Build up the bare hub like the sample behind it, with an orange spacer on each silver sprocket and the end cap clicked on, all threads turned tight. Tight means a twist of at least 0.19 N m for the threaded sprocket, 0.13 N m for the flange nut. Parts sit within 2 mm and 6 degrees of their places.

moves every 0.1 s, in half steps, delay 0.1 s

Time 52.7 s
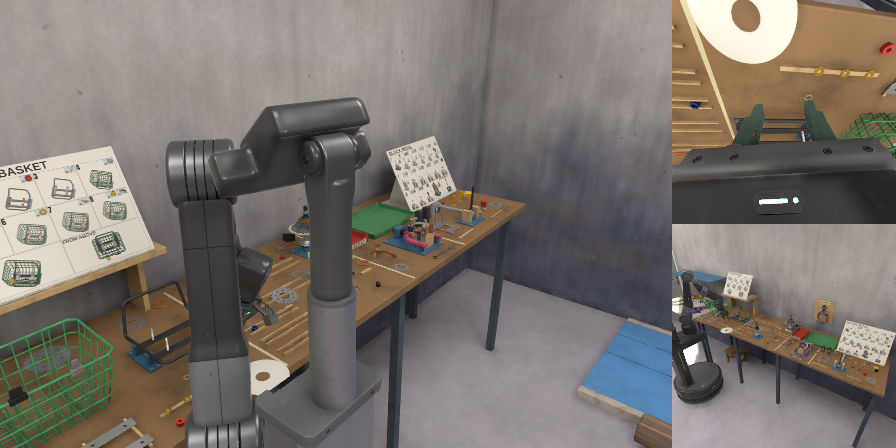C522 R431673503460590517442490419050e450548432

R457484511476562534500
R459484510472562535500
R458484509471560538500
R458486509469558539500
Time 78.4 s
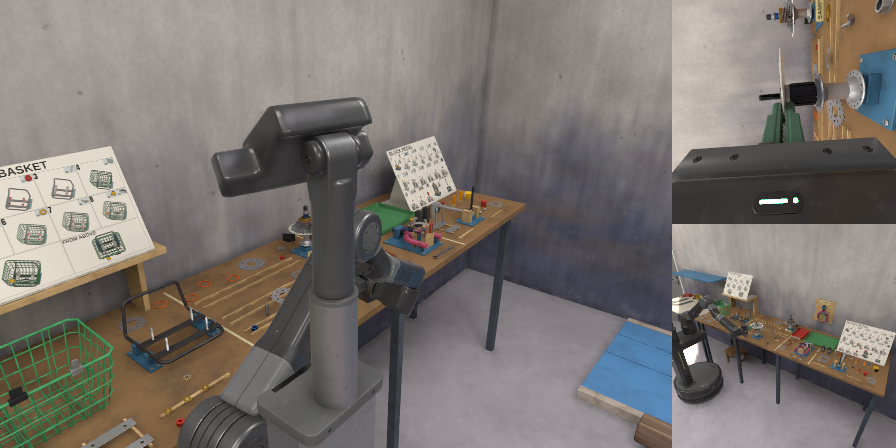C522 R505664579439501579501600499003e507593478

R499512498
R501514497
R501514497500500500510
R501512496500500500505
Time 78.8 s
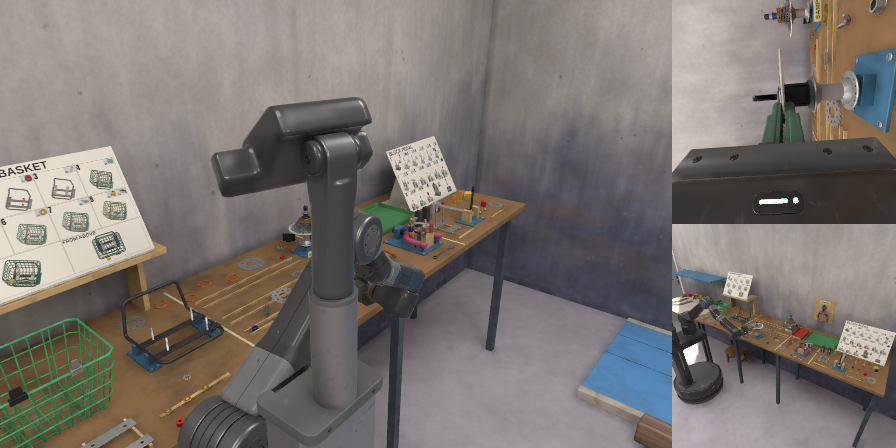C522 R505666579439500579500600500003e507595479

R499516496
R499512498
R497510499
R497510499
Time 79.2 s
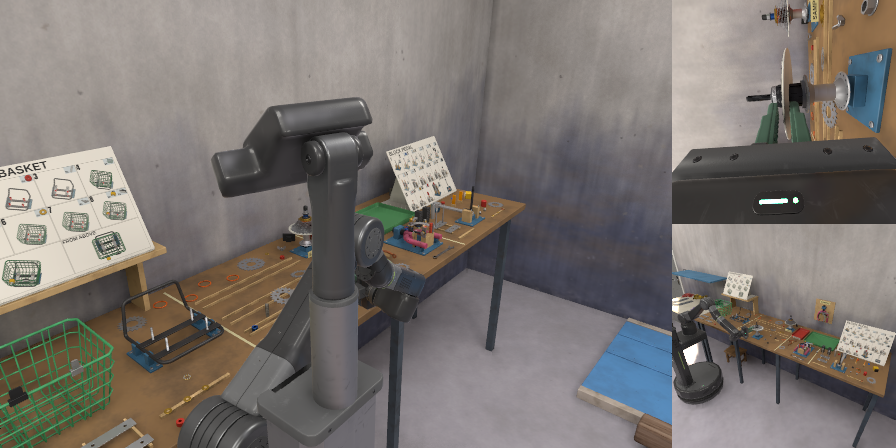C522 R505669579439500579500600500007e508597480

R497510499
R499510498
R499510498
R497508499
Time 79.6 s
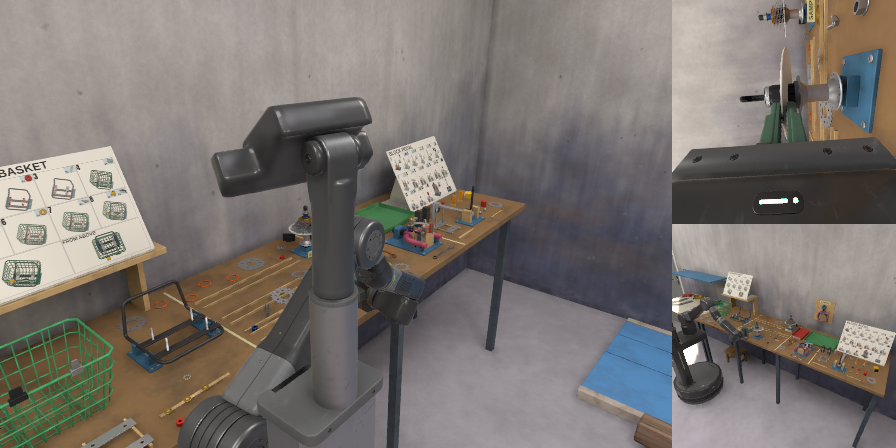C522 R505672579439501579500600499007e509598481

R497508499
R497510499
R500510500500500500503
hold
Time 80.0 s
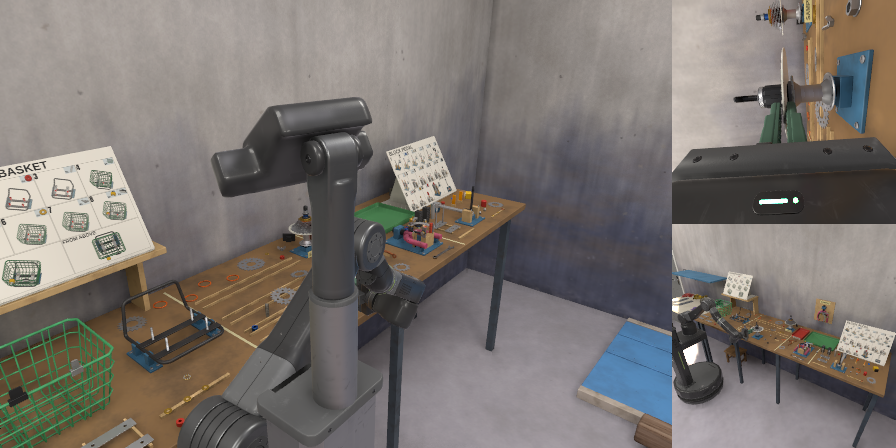C522 R505674579439501579500600500007e509600482

hold
hold
hold
hold
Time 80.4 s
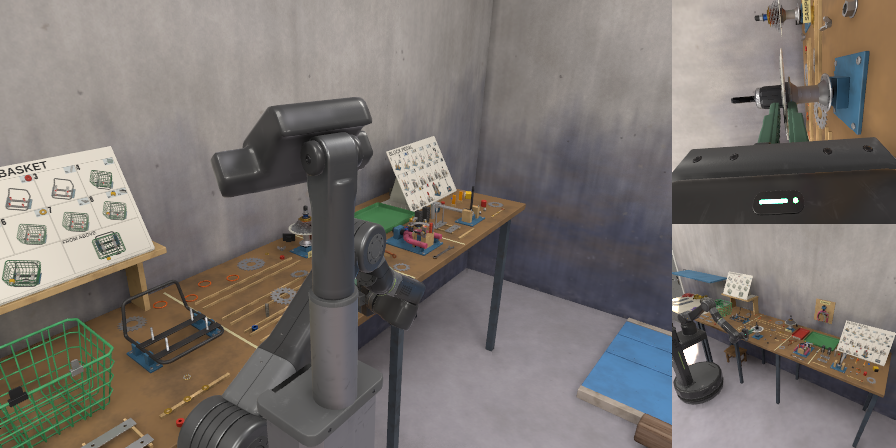C522 R505674579439501579500600500009e509600482

hold
R512498479
R526498461
R531494455
R523490462503500497500
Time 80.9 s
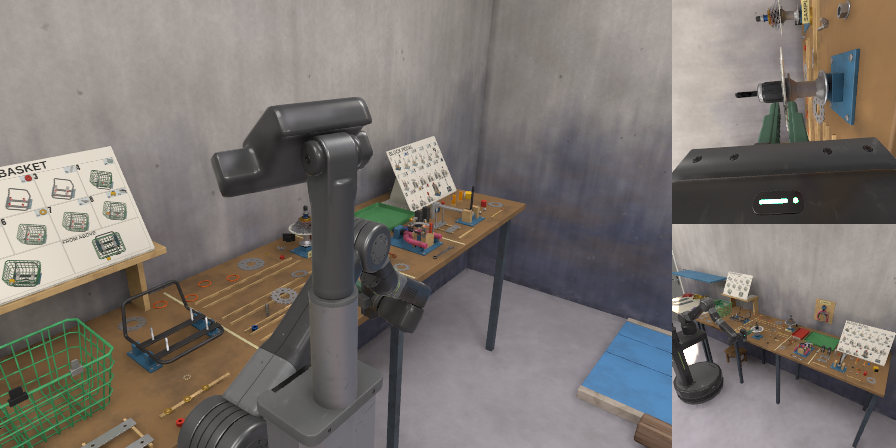C522 R510674573439501579500600499009e512598478

R501480468510500481500
R480472473521500465500
R462472477530498449500
R453480483537496438500
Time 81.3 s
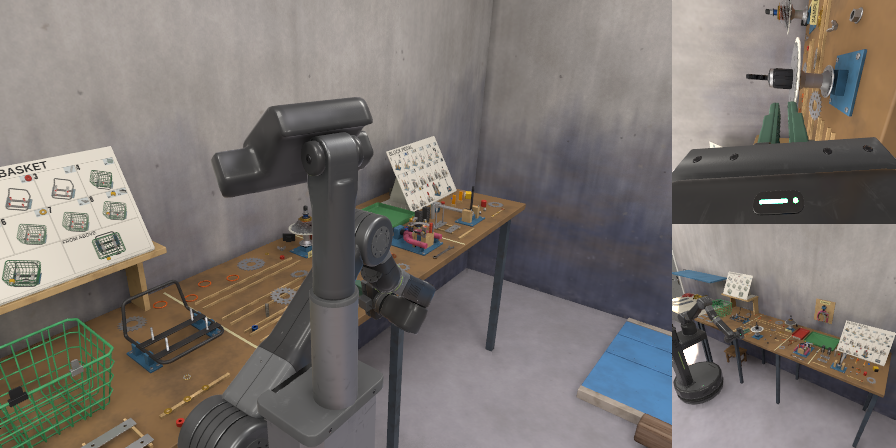C522 R507669567439504579524596514009e510591474

R448484487540494433500
R449490488540492433500
R454492491540490433500
R457494492540490433500
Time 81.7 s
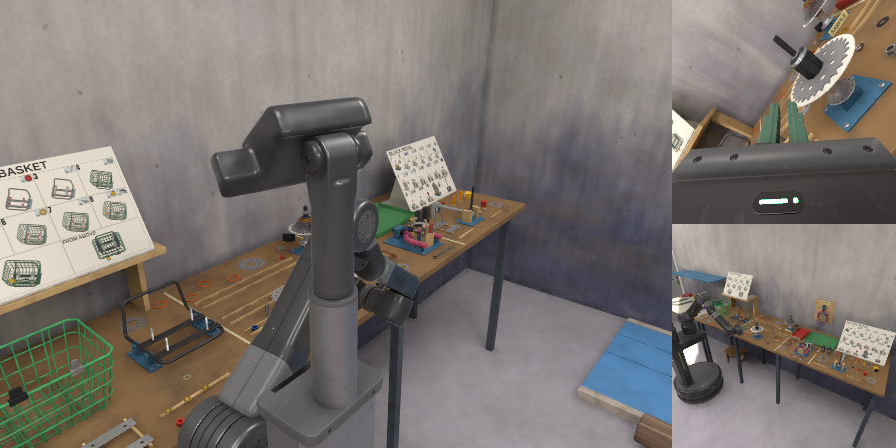C522 R497667564439511578565564542009e502583472

R459492491540490433500
R459494491538488433500
R459496493538486435500
R462496495540484435500
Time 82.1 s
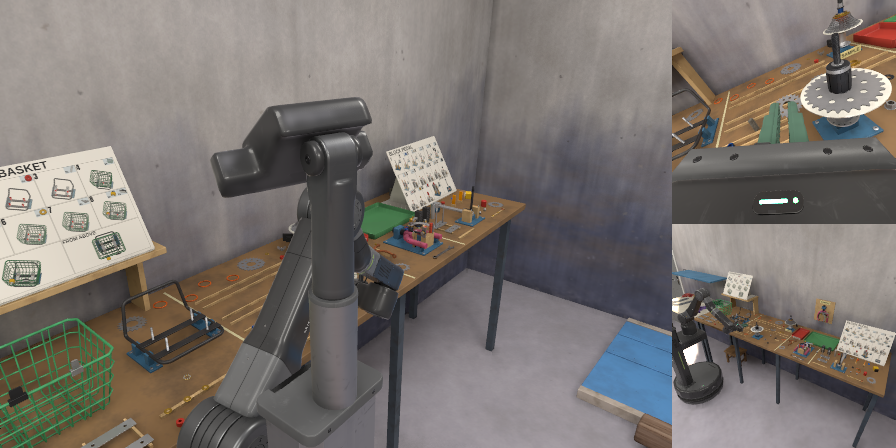C522 R488666563439518577579511560009e496577470

R464496494540482435500
R464494494538480435500
R463498492538480435500
R466496493538480435500
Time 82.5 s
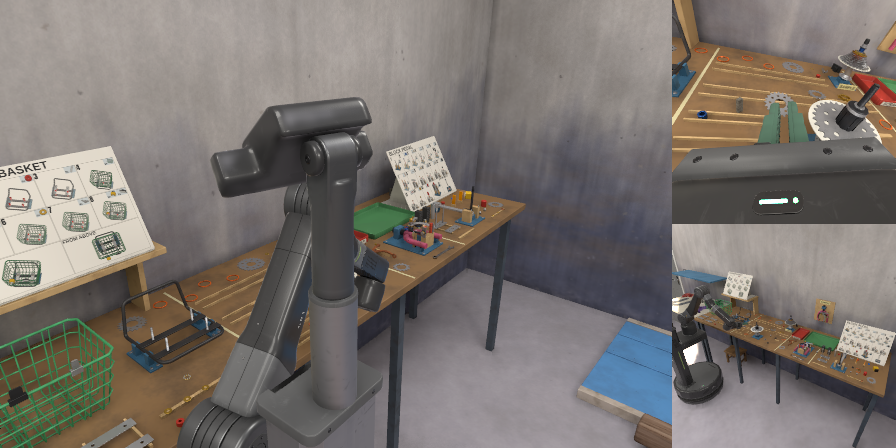C522 R480665562439526575562456565009e490573469

R466496493538478435500
R466496493539476437500
R466498493539474437500
R466498493537472438500
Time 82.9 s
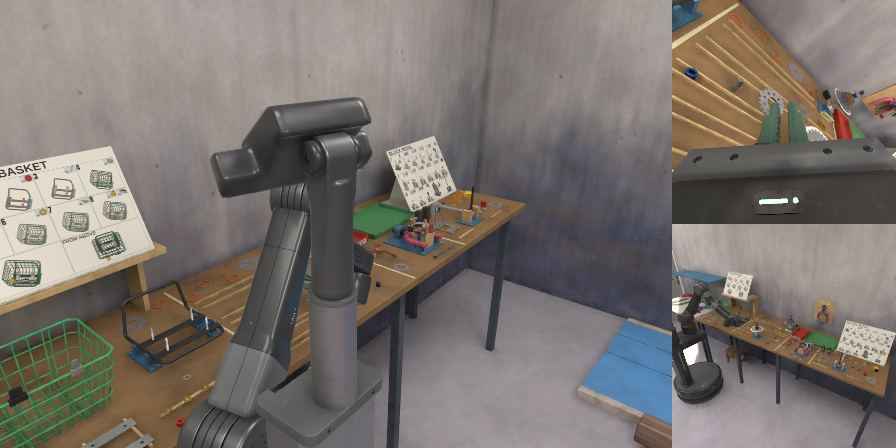C522 R473665560440533573519417553009e484569467

R466496493537472438500
R466496493538470440500
R468496493538470440500
R468498493538468440500
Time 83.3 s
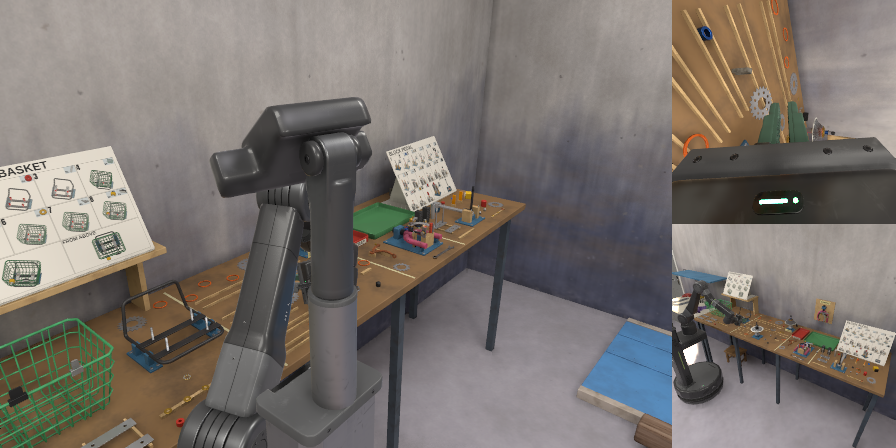C522 R466664559441540570469408525009e478566464

R466496493538466440500
R466496493536466440500
R466496493537464442500
R468496493537462442500
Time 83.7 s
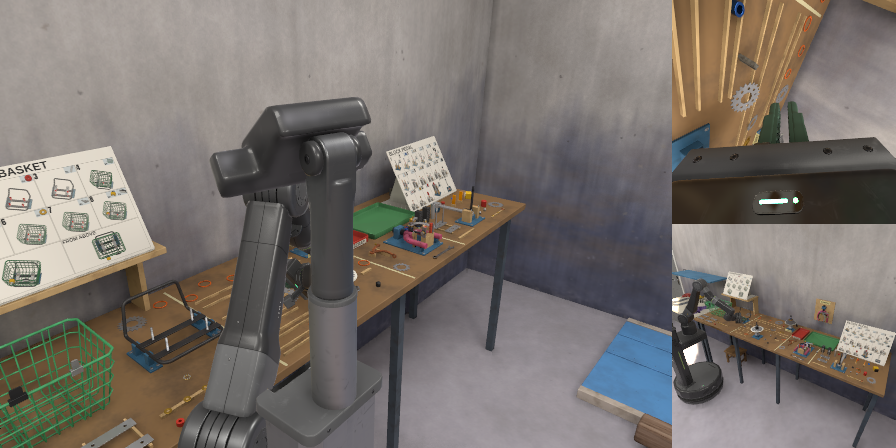C522 R458664558442546567430430488009e473563462

R468496493537462442500
R465496491535460445500
R465496491535460445500
R465496491535458445500
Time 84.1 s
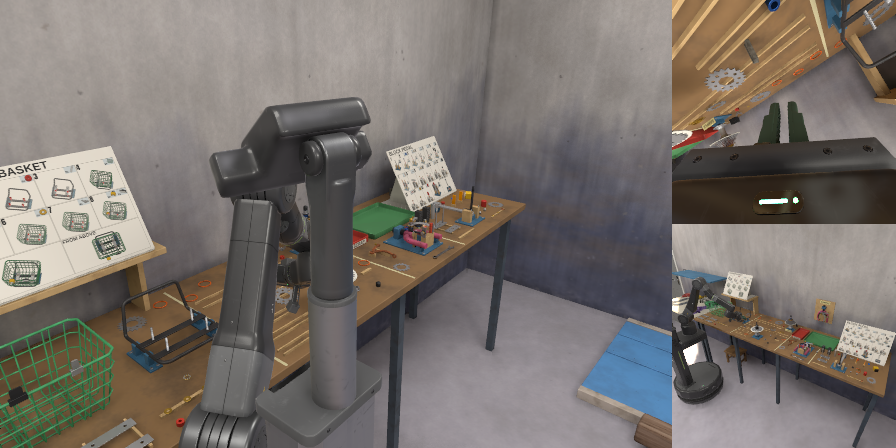C522 R451663557444553564418473450009e467560460

R462496490535456445500
R463494492534456447500
R462494490534456447500
R462494490534454447500
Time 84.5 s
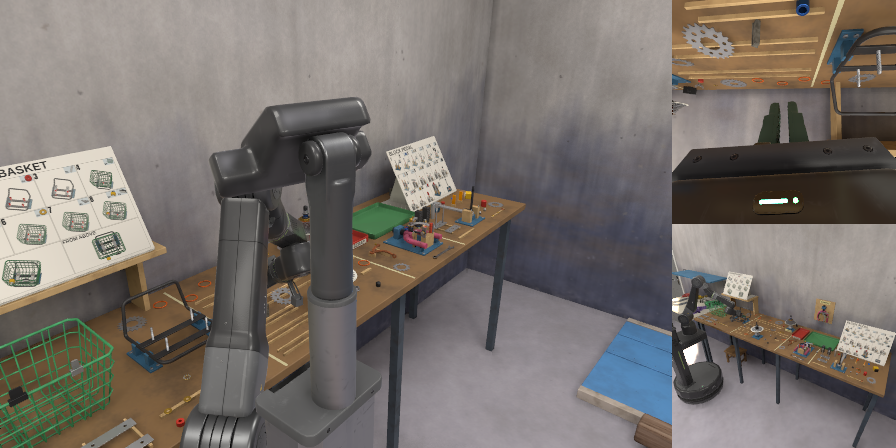C522 R443662555446559560438521424009e461558457

R461494491533452450500
R459494491533452450500
R455494488533450450500
R453492487531448451500
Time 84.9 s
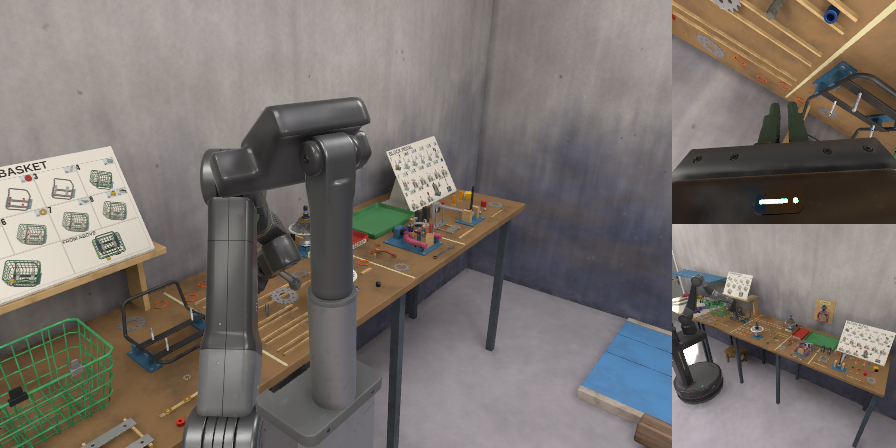C522 R434661553448565556484557419009e456557454

R448490487532448452500
R445488488531450455500
R444488486525456463500
R448490487518468474500
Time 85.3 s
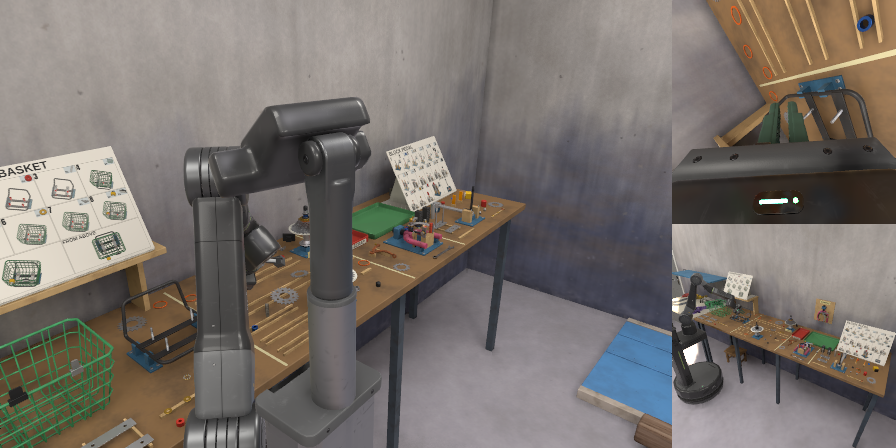C522 R422659551450570552533570437009e449555451

R469492490510484486500
hold
hold
hold
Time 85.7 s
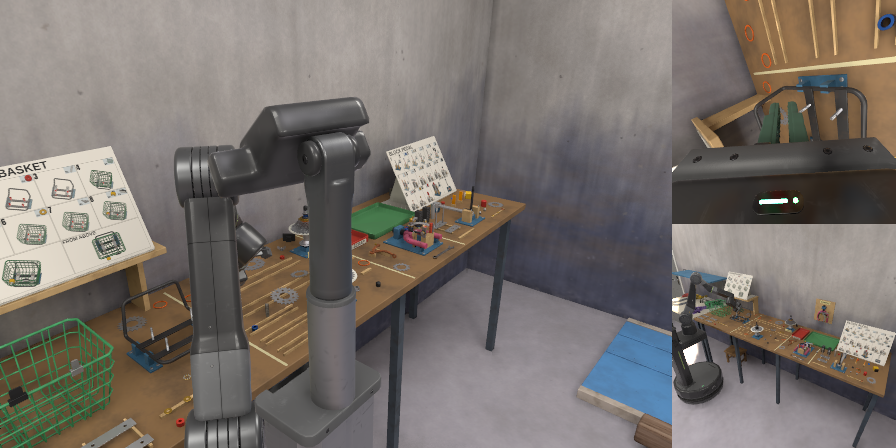C522 R418658550451571551542570443009e448554449

hold
hold
B500498500
R499498498500498500500 B500490500
B500479500
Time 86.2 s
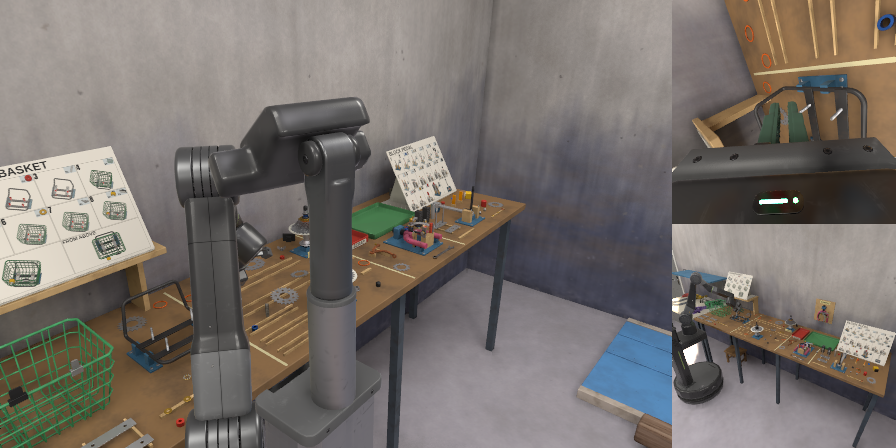C522 R419658551451571551542570443009e449555451

B500468500
B500459499
R502500499 B501451499
B501444500
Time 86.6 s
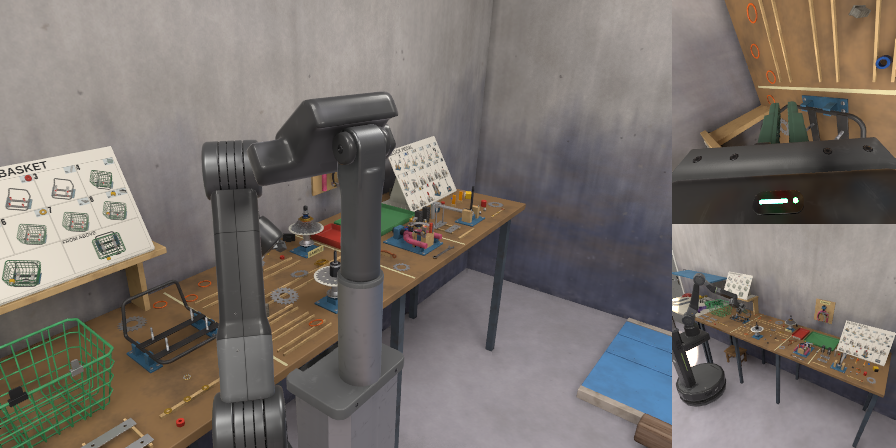C522 R431658564451571551542570443009e460555464

B501439500
B500436499
B500434499
B500434500
